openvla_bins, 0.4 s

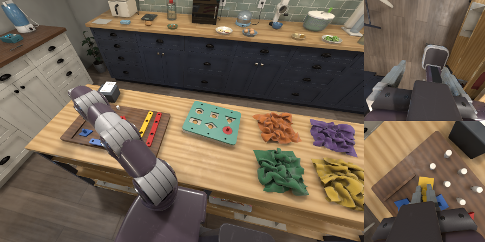R -546 -44 877, -31 36 88, 66 -59 47, 15. L -415 529 300, 0 62 78, 21 -76 61, 94. Base. Head -78 51. Camera 752, 0 -62 -78

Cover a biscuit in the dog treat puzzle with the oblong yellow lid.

183 112 109 129 163 171 21 128 128 128 128 128 128 255 128 128 128 128 128
